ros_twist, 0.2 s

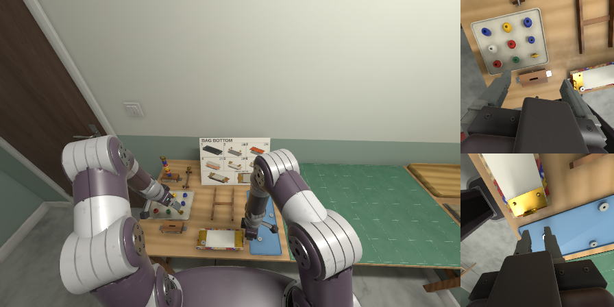R 330 -78 86, -1 0 -100, 99 -16 -1, 27. L 416 296 189, 23 -10 -97, -38 -92 1, 94. Base. Camera 25 4 883, 72 2 -69, 3 -100 0

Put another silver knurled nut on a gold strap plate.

right_twist: {linear: {x: 0.016, y: -0.117, z: -0.013}, angular: {x: 0.05, y: 0.01, z: 0.65}}
right_gripper: {position: 0.027}
left_twist: {linear: {x: 0.000, y: 0.000, z: 0.000}, angular: {x: 0.00, y: 0.00, z: 0.00}}
left_gripper: {position: 0.094}
cmd_vel: {linear: {x: 0.000, y: 0.000}, angular: {z: 0.00}}
